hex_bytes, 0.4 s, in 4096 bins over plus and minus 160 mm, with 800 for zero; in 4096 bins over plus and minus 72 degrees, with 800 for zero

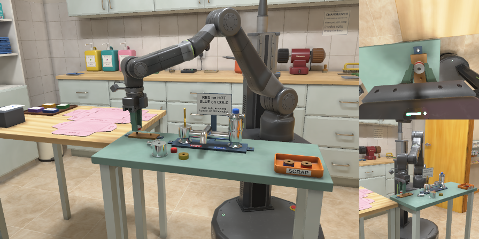R -169 316 1037, 0 100 0, 31 0 95, 27. Camera 1175, -1 27 96, 100 3 0

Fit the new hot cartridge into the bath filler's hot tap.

51B775574800800800DB4
